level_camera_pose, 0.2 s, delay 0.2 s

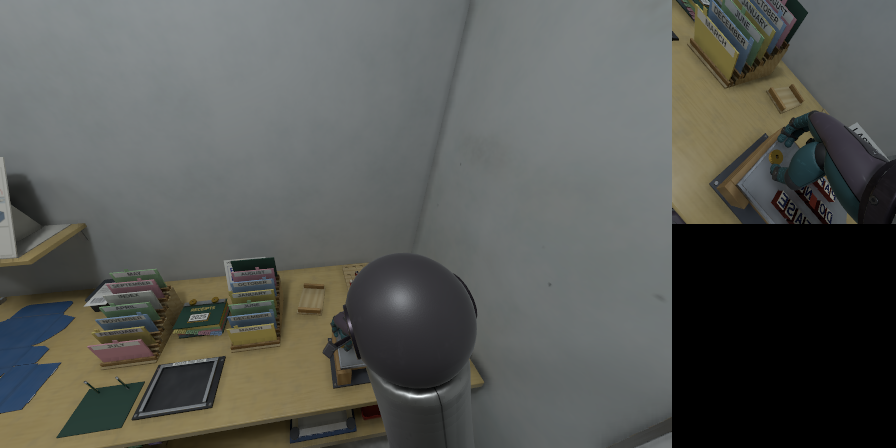R 20 667 388, -2 100 3, -45 -4 89, 35, tips 15 22 124, 23 72 125, 6 72 126, -10 40 66, -21 39 59. Base. Camera 785, 0 54 84, 100 0 0
R505667347498600503455496589035t500500500i500500500m500500500r500500500l500500500 B500500500

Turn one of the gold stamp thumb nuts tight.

R505670346497600502401497512019t500509500i500490500m500494499r500499499l500500499
